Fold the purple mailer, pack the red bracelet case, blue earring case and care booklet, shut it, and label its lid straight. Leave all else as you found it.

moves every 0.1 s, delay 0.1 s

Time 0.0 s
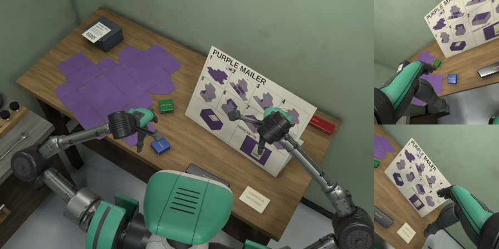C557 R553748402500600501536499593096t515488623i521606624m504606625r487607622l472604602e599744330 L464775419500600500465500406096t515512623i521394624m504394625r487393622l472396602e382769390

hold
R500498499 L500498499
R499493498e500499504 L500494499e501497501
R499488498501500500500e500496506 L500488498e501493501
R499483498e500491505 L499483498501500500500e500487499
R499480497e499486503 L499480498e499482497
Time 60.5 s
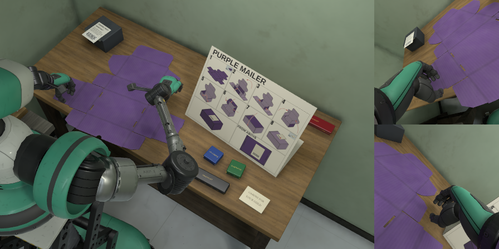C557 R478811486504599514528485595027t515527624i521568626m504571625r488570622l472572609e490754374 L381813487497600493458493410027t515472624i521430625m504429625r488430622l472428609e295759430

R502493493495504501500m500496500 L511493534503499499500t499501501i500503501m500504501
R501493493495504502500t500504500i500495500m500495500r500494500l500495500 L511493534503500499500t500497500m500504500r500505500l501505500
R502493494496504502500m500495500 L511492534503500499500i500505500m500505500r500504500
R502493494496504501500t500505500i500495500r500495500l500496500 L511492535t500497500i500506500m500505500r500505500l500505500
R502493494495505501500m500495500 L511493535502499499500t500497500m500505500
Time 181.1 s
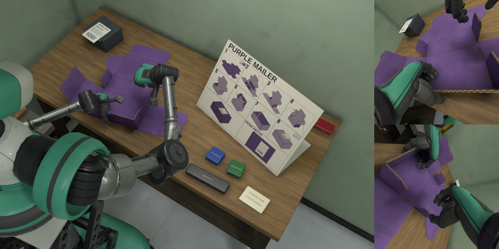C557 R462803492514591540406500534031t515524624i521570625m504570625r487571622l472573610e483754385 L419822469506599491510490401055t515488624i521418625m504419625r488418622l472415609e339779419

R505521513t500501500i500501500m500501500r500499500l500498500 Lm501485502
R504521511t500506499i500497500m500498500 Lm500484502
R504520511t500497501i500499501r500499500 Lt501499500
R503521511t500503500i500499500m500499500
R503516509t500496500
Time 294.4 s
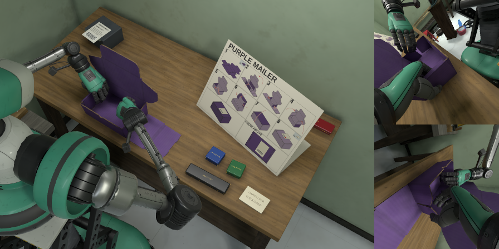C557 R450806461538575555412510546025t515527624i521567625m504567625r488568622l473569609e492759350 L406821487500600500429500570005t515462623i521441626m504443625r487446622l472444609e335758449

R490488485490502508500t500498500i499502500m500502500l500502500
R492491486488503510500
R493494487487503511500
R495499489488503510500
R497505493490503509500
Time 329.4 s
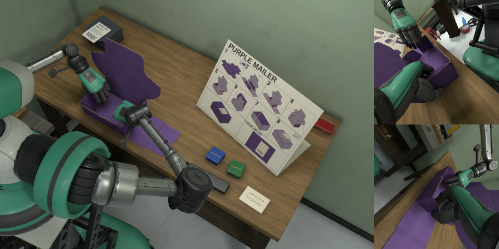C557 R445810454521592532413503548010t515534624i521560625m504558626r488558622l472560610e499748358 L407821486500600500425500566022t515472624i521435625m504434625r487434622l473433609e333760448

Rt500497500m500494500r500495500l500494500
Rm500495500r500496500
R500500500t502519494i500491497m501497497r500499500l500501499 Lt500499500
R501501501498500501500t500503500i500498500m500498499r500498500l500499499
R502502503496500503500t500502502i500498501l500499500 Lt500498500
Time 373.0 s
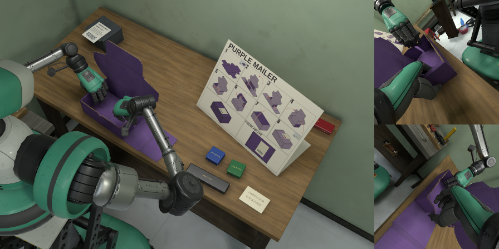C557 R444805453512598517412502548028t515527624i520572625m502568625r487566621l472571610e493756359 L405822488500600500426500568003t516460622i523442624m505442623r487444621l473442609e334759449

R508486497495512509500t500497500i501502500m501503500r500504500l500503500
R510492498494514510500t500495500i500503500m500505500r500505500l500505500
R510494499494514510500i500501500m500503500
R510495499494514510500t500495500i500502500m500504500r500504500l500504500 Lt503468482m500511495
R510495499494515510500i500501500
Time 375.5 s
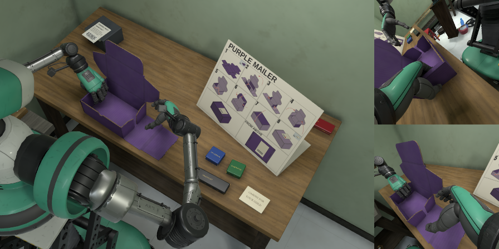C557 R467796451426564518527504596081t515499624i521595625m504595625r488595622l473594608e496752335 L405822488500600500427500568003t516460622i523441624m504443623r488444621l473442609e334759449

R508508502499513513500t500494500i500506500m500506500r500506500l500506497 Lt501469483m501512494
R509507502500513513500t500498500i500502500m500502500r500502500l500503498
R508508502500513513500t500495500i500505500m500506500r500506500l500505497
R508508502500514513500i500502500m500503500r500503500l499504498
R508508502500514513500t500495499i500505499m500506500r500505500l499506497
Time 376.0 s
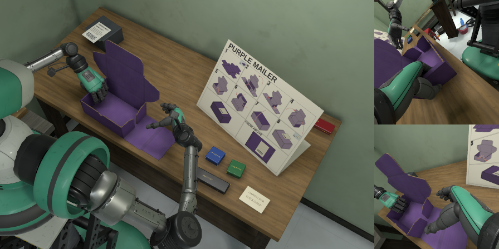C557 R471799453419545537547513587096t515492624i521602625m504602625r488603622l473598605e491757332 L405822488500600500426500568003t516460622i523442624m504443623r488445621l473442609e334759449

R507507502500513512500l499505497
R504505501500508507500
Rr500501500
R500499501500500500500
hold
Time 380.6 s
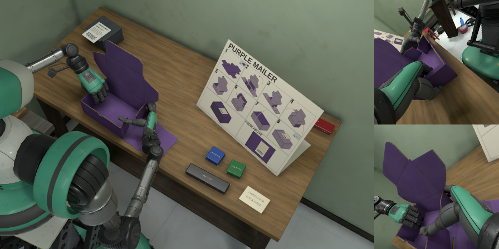C557 R447809467421510560561502579096t527487621i521613620m504615619r488612619l471610599e450782340 L405821487499600501427499568009t515465624i520441624m504442623r488444620l473441609e333759448

R499502495t489505501i500494502m500496502r500497502l500498501 Lt500499499i500498500m500498500
R499502495t490515503i500490503m500494502r500494504l500495504 Lt500498499i500498500
R499503495t491520504i500488504m500493502
R500503496t491513503i500492503m500496501 Lt500497499
Rt490511502i500491504m500492503r500495501l501496503 Lt500502501i501499501m500497502r499495501l499496500
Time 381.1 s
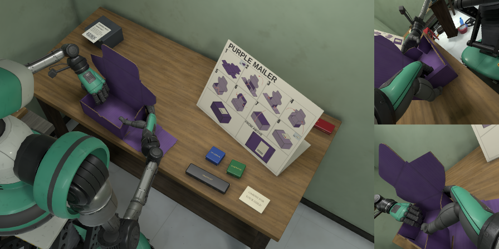C557 R446809465421510560561501579093t526498623i520604623m504607622r488610621l471607600e450781339 L406821486498600501427498568014t515467623i520437624m504439623r488441620l473438609e333759448

Rt490503501i500495503m500495503r500492501l501494504 Lt500498500r499499501l499500500
Rt490500502m500496502r500491501l500493504 Lt501492498i500503499m500499501
Rt495489499i501501499m500498500r500496500l500496502 Lt501488496i500505498m500502499r500501500
Rt498485497i501508498m500504500r500504500l500503498 Lt501492498i500502499m500501500
Rt499482494i500514495m500511498r500511497l500507496 Lt500497500i500501500r500501500l500501500
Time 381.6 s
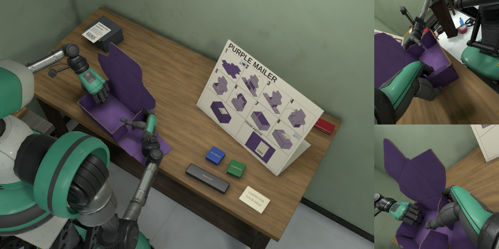C557 R446810465421511560561500579083t516501626i521597626m504600625r488600622l472598606e449782339 L406821486498600501427498568012t515465623i521438624m504437624r487438621l472437609e333759448

Rt500482493i500512495m500511497r500511496l499513492 L500500500m500501500
Rt500486493i500505497m500507497r500507497 Lt500498500m500501500r500501500l501500500
Ri500506497 Li500500501
Rt500501500 Lt501499499i500499500
Rt500504502 Lt501500500i500499500
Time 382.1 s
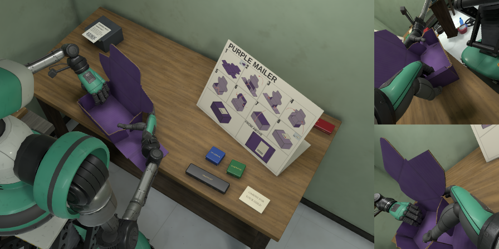C557 R446810465421511561561500579096t515477617i521608623m504612622r488612618l472609599e449782339 L406821486498600501427498568013t515466624i521438625m504437625r487437622l473437609e333759448

Lm499500500l500499500
Rt500502501 L501499500
R500499500 L501499501501499500500t501500500i500499500
Lm501500500
hold
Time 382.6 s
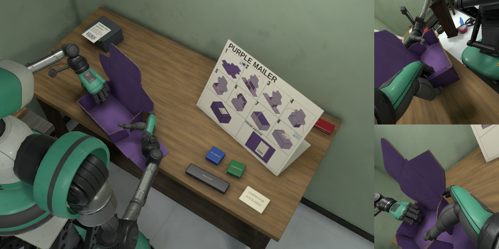C557 R446810465421511561561500579096t515482620i521609623m504612622r488613618l472610599e449782338 L406821486498600501426498568015t515468624i521437625m503437625r487437622l473436609e333759448

Rl500501499 L500500500t500499500l500499500
hold
R501499499498500502500t500498499i500507496m500501499r500502499l500502498
R502494500493500506500
R503490500487500510500t500498499i500504497m500502499r500502499l499504497
R506488499485500511500i501503497m500502499
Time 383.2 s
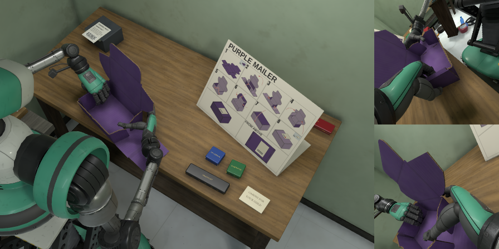C557 R447809465421510560561506579096t515481619i521612622m504613621r488614617l473608599e452781337 L406821486498600502426498567016t515468624i521437625m504437625r487437622l473435609e333759448

R512491493487500510500i501503497
R524493485492500506500i500503497
R533495478i500503497
R536495474499499498500i500503497
R531493474499498495500t500501500i501505497m500498501r500499501l500501499e515484480
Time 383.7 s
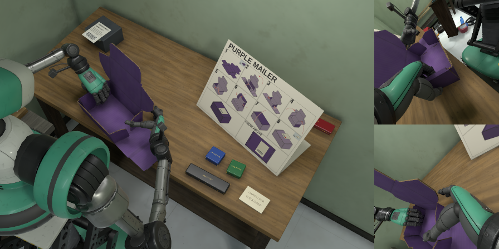C557 R456805459419510558559529576096t515480619i521611622m504615620r488615617l472610598e472772330 L406821486498600502426498567016t515468624i521437625m504437625r487437622l473435609e333759448

R519490479498496489500e525477483
R507488484497495484500t500502501i500503498m500498501r500498501l499501500
R499488487496494482500m500499501l499500500
R496487489496494482500t500502502i500499500m500498502r500498501
R495488490497494483500t500501501i500501499m500498501l500499501e535458503
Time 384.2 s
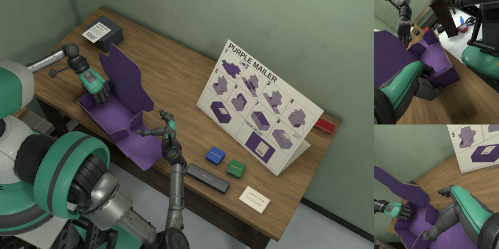C557 R465800448420531552559519579096t515482619i521610622m504613622r488613618l472610598e486758322 L406821486498600502426498567016t515469624i521437625m504437625r487437622l473435609e333760448

R495488490497494484500t500501501i500500499m500498501r500498501l500498501e517474497
R494487490497494483500t500502501r500498501e501492491
R494487490496494482500t500502501i500502499m500498501r500498501l500498501e495499489
R494488490496495482500t500502501r500498501e496499490
R495488489497495482500t500502501i501502499m500498501r500498501l500498501e498496492
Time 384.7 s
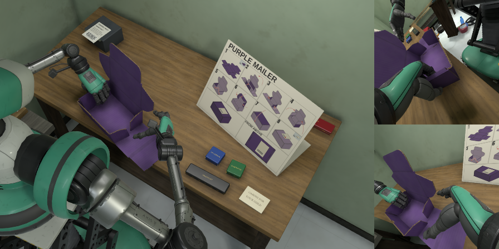C557 R462795442430558541554506584096t515484621i521605624m504610623r488610620l472607600e494746319 L406821486498600502426498567016t515469624i521437625m504437625r487437622l473435609e333759448

R495488489497494482500t500502501m500498501l500498502e500495494
R494487490497494482500t500503501i500502499m500498501r500498501e502494496
R493488489496494482500t500504501i500501500m500499500e503494498
R494489490496494483500t500501501i500503499m500499501e504493500
R496493494498496489500
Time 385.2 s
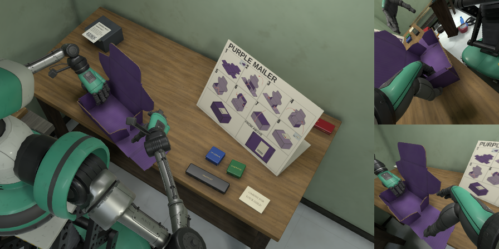C557 R460789435450581531546495589096t515488623i521602625m504607625r488607621l472605602e494744316 L406821486498600502426498567016t515469624i521437625m504437625r487437622l473435609e333760448

hold
hold
hold
hold
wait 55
L501500502499498500500t501497499
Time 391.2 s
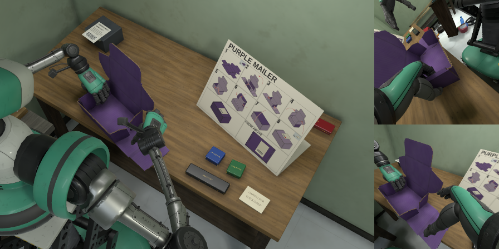C557 R459788434457586527542492590096t515488623i521606624m504607626r488607621l472605602e494743316 L406821486498600502426498567017t515469624i521437625m504437625r487437622l473435609e333759448

L501500504499497500500t501489497i500505499m500502499r500502499
L500500504t503475491i500512497m500506498r500504499l500501500
L500500503500500499500t505463481i499519493m500510496r501506498
L499500502500501499500t505466480i499520491m500511495r501506498l500502500
L499500502500501499500t504467481i499521490m500512495r501506498
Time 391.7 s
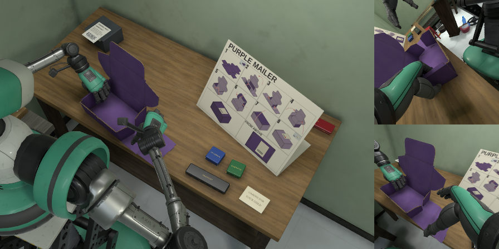C557 R459788434457586527542492590096t515488623i521606624m504607626r488607621l472605602e494743316 L406821488499600501425499566003t516458622i520440624m504440624r488439621l473436609e334759448

L499500502500501500500t504468481i500522490
L499500502500502500500l500502500
hold
Li504523490m501509496r500501500
hold
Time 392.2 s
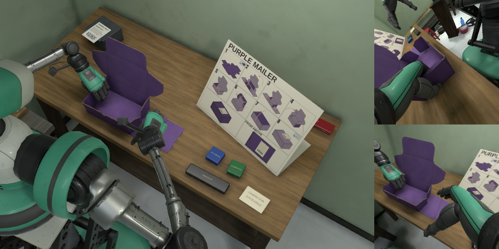C557 R459788434457586527542492590096t515488623i521606624m504607626r488607621l472605602e494743316 L406821489500600500426500568002t516458622i516440624m503442624r488444620l473439609e335759449

Lt503468481i502524489l500501500
hold
hold
Li497522490l500501500
hold
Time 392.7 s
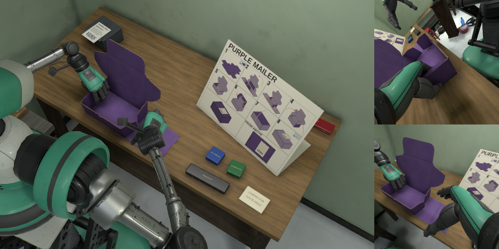C557 R459788434457586527542492590096t515488623i521606624m504607626r488607621l472605602e494743316 L406821489500600500426500568002t518459622i523441625m504442624r488443620l473440609e335759449

hold
Lt503468482i504524489l500501500
hold
hold
Lt500468481l500501500
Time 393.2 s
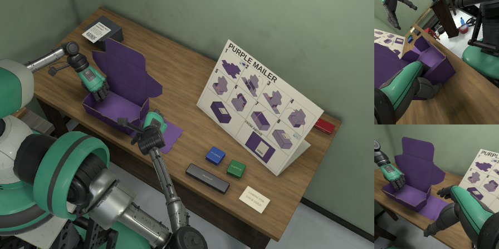C557 R459788434457586527542492590096t515488623i521606624m504607626r488607621l472605602e494743316 L406821489500600500426500568002t517458622i520440625m503442624r488444620l473441609e335759449

hold
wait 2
L501499498
L502499497500499500500
L503500497
L503500497t499469481l500501500
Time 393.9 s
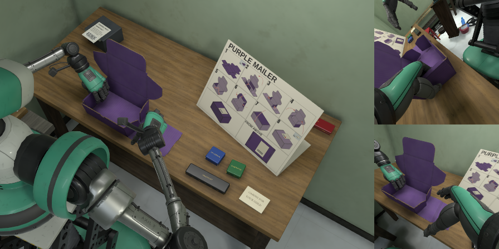C557 R459788434457586527542492590096t515488623i521606624m504607626r488607621l472605602e494743316 L406821488500600500426500567002t517458622i521440625m504442624r488443620l473442609e335759449

L504500497
L503500497
L503500497500499500500
L502500498
L501499499
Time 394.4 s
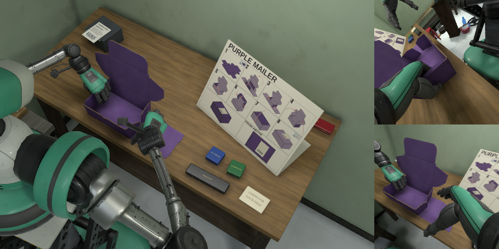C557 R459788434457586527542492590096t515488623i521606624m504607626r488607621l472605602e494743316 L408821486500600500425500566002t517459622i521440625m504442624r488443620l473443609e335759448

L501499499
Lt499469482l499499500
hold
hold
hold
hold
hold
Lt498469482i499524488m501510495r499501500l500501500
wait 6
Lt498470483i500525488r501502500l500499500
hold
hold
hold
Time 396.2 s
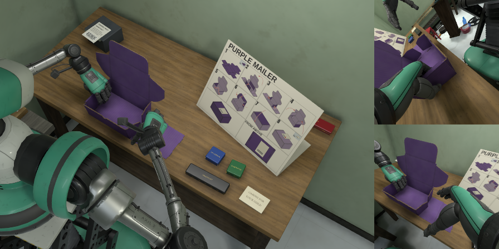C557 R459788434457586527542492590096t515488623i521606624m504607626r488607621l472605602e494743316 L408821486500600500425500566002t516459622i520441624m504442624r488443621l472442609e335760448

hold
hold
hold
hold
hold
hold
hold
Lt497470483r500503499l500501500
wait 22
Lt496470483i499525486l500499500
hold
hold
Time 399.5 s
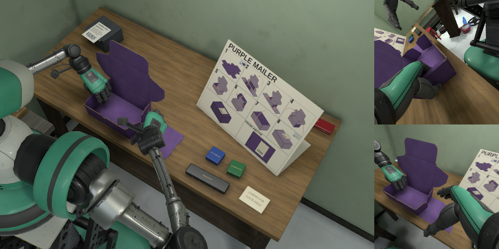C557 R459788434457586527542492590096t515488623i521606624m504607626r488607621l472605602e494743316 L408821486500600500425500566003t516459622i521441624m504442624r487443621l473443609e335760448

Li498523488
hold
hold
hold
hold
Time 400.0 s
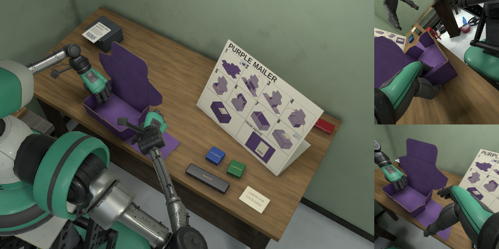C557 R459788434457586527542492590096t515488623i521606624m504607626r488607621l472605602e494743316 L408821486500600500425500566003t515460622i523442624m504442624r487442621l472442609e335760448

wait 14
Lt498469483m501509495r500505498l500501500
hold
hold
hold
hold
Li497523488m500508496
hold
hold
hold
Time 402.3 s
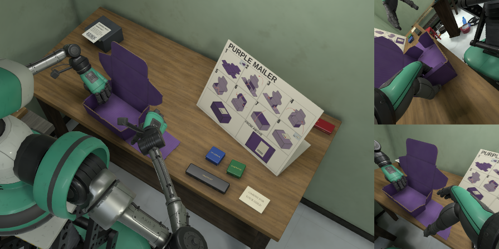C557 R459788434457586527542492590096t515488623i521606624m504607626r488607621l472605602e494743316 L408821486500600500425500566003t514460622i520442624m504442624r487443621l472442609e335760448

hold
hold
hold
hold
hold
hold
hold
hold
hold
hold
hold
Lt499470484r501505498
hold
hold
hold
hold
hold
hold
hold
hold
hold
hold
hold
hold
hold
hold
hold
hold
hold
hold
Lt500470484m501508497
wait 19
Lt501470484r501506498l501501499
hold
hold
hold
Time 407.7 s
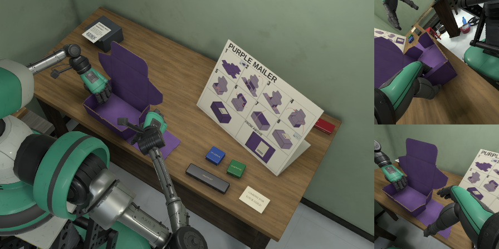C557 R459788434457586527542492590096t515488623i521606624m504607626r488607621l472605602e494743316 L408821486500600500425500566003t515460622i520442624m506442624r487443621l473443608e335760448

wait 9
Lm499507496r501506497l499501500
hold
hold
Lr501505498l501499501
hold
hold
hold
hold
hold
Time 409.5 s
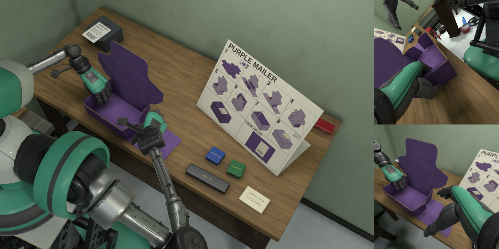C557 R459788434457586527542492590096t515488623i521606624m504607626r488607621l472605602e494743316 L408821486500600500425500566003t515460622i520442624m504442624r488443621l473442609e335760448

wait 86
L501499499500500501500
L502499498501500501500t500478490i500517492m500505498r500503498
L502499498502500501500t500492497i500506498m500502499r500501500
L502499498501500502500t500501500i500499500m500499500r500499500l500499500
L502499497501500502500i500499500m500499500r500499500l500498500
L502499497l500499500
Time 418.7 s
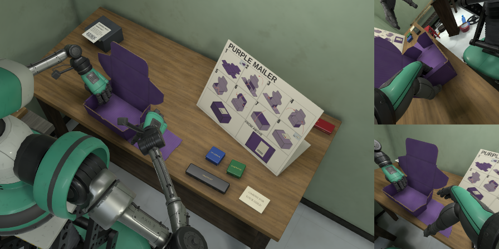C557 R459788434457586527542492590096t515488623i521606624m504607626r488607621l472605602e494743316 L409821486498600502425497566006t516462623i520441624m504441624r487443621l473442609e335760448

L502499498502500501500t499499500m500499500r500499500l500499500
L502499498502500502500t499502500i500498500m500497500r500497500l500497500
L503501497503499504500t499510500i500491500m500491500r500491500l500492500
L504503497505499506500t499512500i500488500r500491500l500492500
L502507498504499505500t500511501i501489501m500495501l499492500
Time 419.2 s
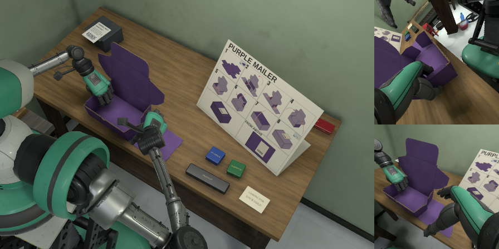C557 R459788434457586527542492590096t515488623i521606624m504607626r488607621l472605602e494743316 L410821484493600506425491566016t515467623i520435624m504436624r487438621l473437609e335760448

L500509499t500504501i501495501m500498501
L499507500t501500501i500502501r500499501
Li500501501
L498506501
Lt500499500i500500501
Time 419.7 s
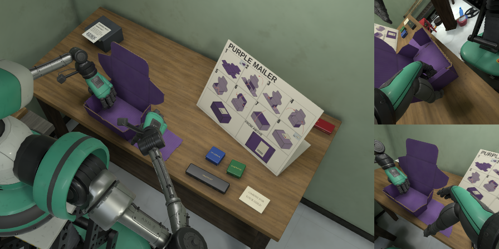C557 R459788433457586528542492590096t515488623i521606624m504607626r488607621l472605602e494743316 L411822484490599509425487565030t515475625i521429625m504430625r487431622l472430609e336760448

hold
hold
Lm500501500
Li500499501
hold
Lm500501500
Li500498500
hold
hold
hold
hold
Li500498501
Lm500501500
hold
hold
hold
hold
hold
hold
Lm500502499
hold
Li500497501
hold
hold
Lm500501500
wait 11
Li499496501
hold
hold
hold
hold
Li500496501
hold
Lm500502499
hold
hold
Li500496501
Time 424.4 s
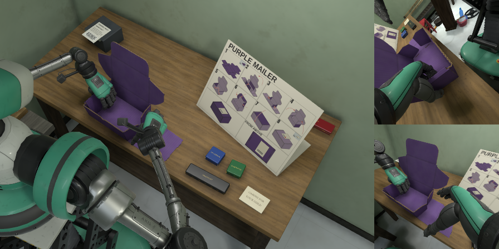C557 R459788434457586528542492590096t515488623i521606624m504607626r488607621l472605602e494743316 L411822484490599508425487565029t515475625i521429625m504432625r487431622l472430609e337760448

hold
hold
Lm501501500
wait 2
Re491512497
Re481524494 Li500496501
Re475529494 Lm499502500
Re473528495
Re472527497
